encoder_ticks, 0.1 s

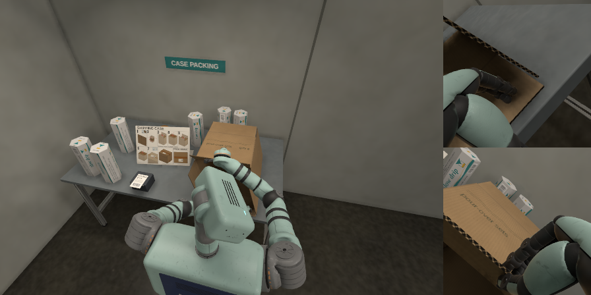R joints 77 10 -44 84 52 -110 99, 575 86 379, 28 9 -96, 96 3 29, 0, tips 13 27 104, 18 39 104, 4 40 103. L joints 55 9 -77 67 33 -59 96, 480 -93 18, -4 -18 -98, -98 20 0, 81, tips 13 10 103, 18 -89 104, 5 -87 105. Torso joints 279. Base. Camera -235 -107 1157, 75 18 -64, 24 -97 0
2928,2163,1547,3007,2637,792,3169,0,13,27,104,18,39,104,4,40,103,2679,2149,1176,2807,2423,1379,3142,81,13,10,103,18,-89,104,5,-87,105,279,0,0,2048

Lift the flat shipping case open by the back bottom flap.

2977,2097,1492,2889,2603,870,3186,0,18,45,98,16,26,97,4,36,101,2650,2179,1183,2803,2384,1522,3130,81,13,10,104,18,-89,104,7,-86,107,279,0,0,2048
